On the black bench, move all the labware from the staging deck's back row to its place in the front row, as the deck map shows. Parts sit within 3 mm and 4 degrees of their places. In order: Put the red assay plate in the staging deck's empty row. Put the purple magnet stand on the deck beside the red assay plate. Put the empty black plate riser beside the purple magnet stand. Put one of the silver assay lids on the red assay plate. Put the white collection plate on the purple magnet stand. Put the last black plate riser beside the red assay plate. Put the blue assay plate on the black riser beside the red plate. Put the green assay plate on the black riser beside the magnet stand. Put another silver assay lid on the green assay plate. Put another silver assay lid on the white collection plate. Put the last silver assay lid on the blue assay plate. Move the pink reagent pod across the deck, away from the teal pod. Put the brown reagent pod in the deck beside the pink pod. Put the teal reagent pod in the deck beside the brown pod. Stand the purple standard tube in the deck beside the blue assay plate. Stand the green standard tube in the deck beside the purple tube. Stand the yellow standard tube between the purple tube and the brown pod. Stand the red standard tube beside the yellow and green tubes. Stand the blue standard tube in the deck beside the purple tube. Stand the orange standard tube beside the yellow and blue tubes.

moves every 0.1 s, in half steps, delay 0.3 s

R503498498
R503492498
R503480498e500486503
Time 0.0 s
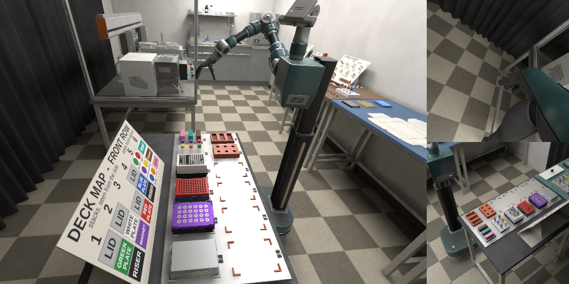C533 R493602596501600500400501503096t515488623i521606624m504606625r487607622l472604602e588517619

R500462497e498466501
R500452497e500458503
R502452496e502460503
R503458498e501462504
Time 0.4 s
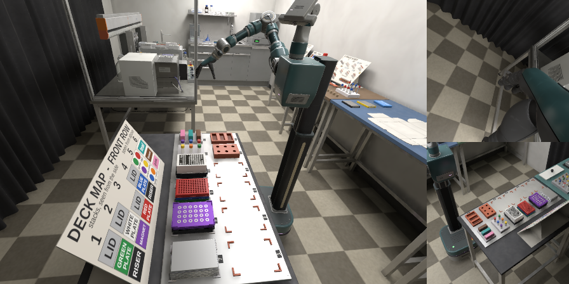C533 R493599596501600499400501503096t515488623i521606624m504606625r487607622l472604602e589516619

R503472498e497468502
hold
hold
hold
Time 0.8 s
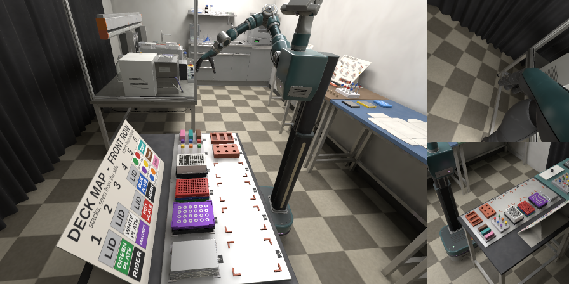C533 R493590596501600500400501503096t515488623i521606624m504606625r487607622l472604602e589506619

hold
hold
B500502501
B502508504
B504517508
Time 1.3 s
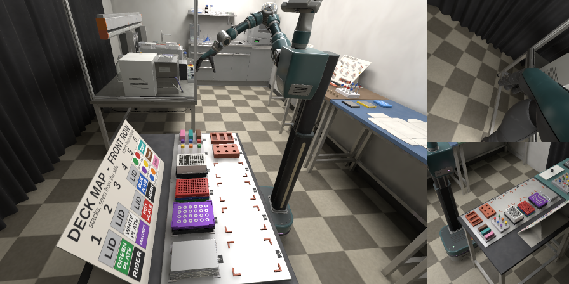C533 R493590596501600500400501503096t515488623i521606624m504606625r487607622l472604602e588504619

B506527512
B508537517
B510546521
B511554525
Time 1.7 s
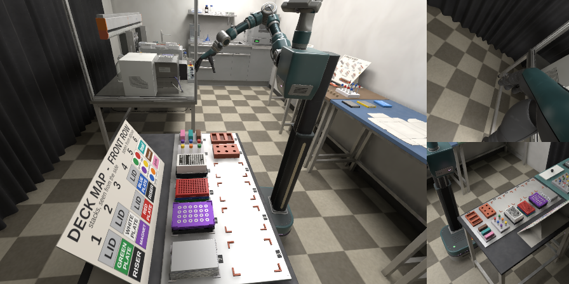C533 R492590592501600499400501502096t515488623i521606624m504606625r487607622l472604602e586504615

B512560527
B512564530
B513567531
B513570533
